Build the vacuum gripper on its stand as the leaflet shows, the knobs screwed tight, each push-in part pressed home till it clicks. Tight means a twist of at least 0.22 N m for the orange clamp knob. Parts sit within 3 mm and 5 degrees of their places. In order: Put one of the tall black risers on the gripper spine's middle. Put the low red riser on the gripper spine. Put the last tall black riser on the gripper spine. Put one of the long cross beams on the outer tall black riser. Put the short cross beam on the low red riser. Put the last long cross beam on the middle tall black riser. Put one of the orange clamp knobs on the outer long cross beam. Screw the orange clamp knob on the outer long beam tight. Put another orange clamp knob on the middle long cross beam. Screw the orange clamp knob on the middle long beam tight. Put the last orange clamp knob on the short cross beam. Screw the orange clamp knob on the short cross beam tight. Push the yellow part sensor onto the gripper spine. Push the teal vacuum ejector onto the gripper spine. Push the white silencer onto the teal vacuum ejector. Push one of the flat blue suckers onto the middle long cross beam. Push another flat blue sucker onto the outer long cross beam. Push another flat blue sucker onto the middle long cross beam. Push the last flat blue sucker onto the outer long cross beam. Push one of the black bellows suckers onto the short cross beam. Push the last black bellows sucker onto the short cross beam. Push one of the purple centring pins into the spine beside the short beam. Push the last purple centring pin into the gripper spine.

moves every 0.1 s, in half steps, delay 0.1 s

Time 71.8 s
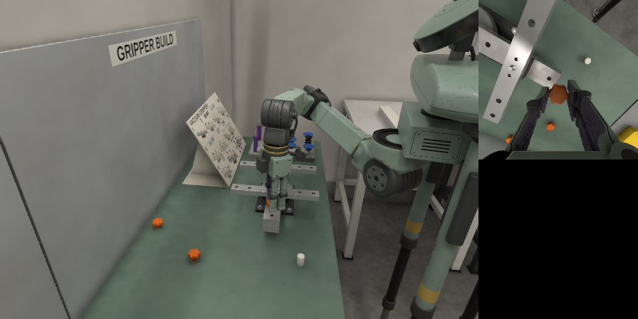C527 R527619435500600499538499408032e570580514

R511456583502486499500e577486525
R510490562502490499500
R504518541502494499500
R501528521
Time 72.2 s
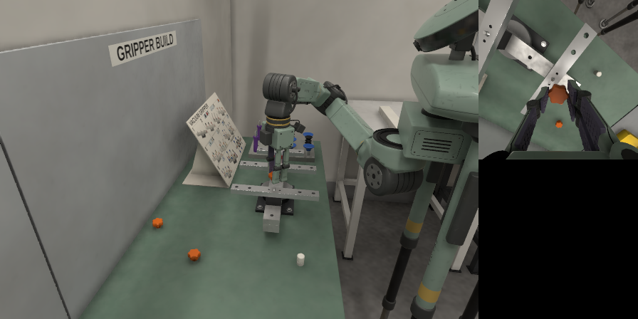C527 R529612449499600499545500411032e581579519

R500526506
R500514500
hold
R500500500
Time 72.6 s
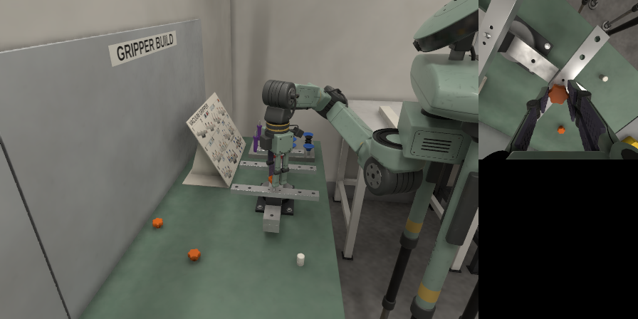C527 R529617452500600500546500411032e582583520

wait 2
R500508500
R500514500
R500518500
R500518500499506498500
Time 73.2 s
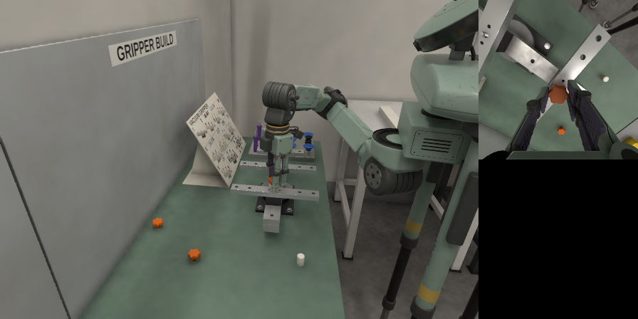C527 R529619452500600500546500411032e582584520

R502512499500546500500
R500504500500592500500e531450493
R499504498500618500500
R499504498500620500500
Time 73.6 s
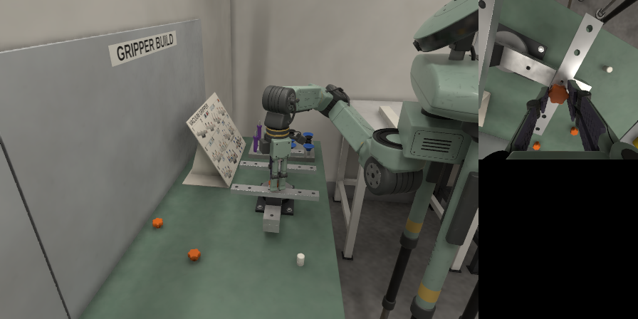C527 R529621452500600500506500400032e587576519

R499504498500622500500e524458489
R499502498500622500500e508488497
R497502499500622500500e498502501
R497502499500624500500e496504501
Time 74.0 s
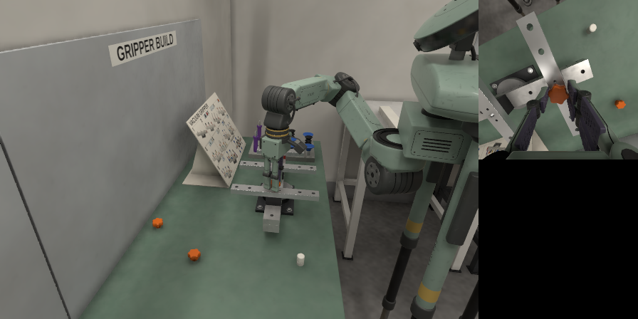C527 R529621452500600500437500422032e590571518

R498502501500622500500e500500500
R498502501500622500500e498502501
R498502501500620500500e502498499
R498502501500622500500e500500500
